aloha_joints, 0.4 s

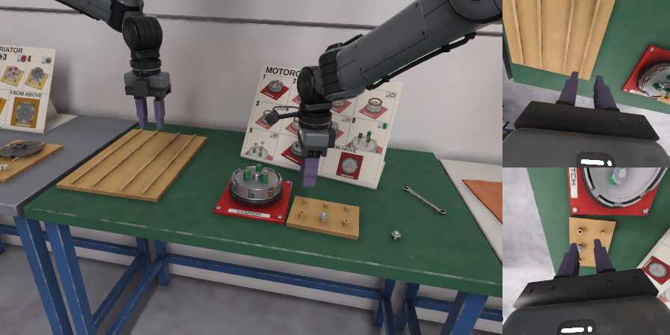R joints -37 23 -29 106 3 -64 112, 120 -184 112, 0 -1 -100, 98 20 0, 30. L joints 7 51 -65 115 -53 -57 -54, 181 212 177, 0 0 -100, 8 -100 0, 32. Torso joints 756. Base. Camera -579 -187 488, 87 17 -46, 20 -98 3
[0.126, 0.890, -1.132, 2.001, -0.930, -0.993, -0.948, 0.34, -0.649, 0.402, -0.501, 1.857, 0.049, -1.112, 1.960, 0.32, 0.756, 0.000, 0.000, 0.000]

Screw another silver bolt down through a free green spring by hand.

[0.126, 0.891, -1.132, 2.002, -0.932, -0.994, -0.946, 0.34, -0.552, 0.599, -0.620, 1.748, -0.150, -0.958, 1.659, 0.32, 0.756, 0.000, 0.000, 0.000]
